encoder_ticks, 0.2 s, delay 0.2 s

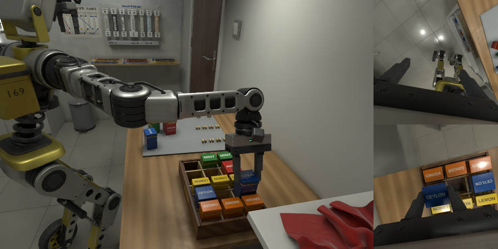R joints 96 103 -95 65 -111 92 96, 168 -762 121, -24 -25 -94, -71 70 0, 49. L joints -9 139 42 101 143 -100 39, 325 240 411, 0 0 -100, 0 -100 0, 110. Torso joints 373. Base. Camera -294 -850 507, 75 47 -47, 55 -83 4
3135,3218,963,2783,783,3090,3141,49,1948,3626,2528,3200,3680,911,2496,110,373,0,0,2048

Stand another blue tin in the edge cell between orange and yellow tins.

3157,3211,851,2772,820,3010,3165,39,1948,3625,2528,3202,3680,911,2496,110,373,0,0,2048
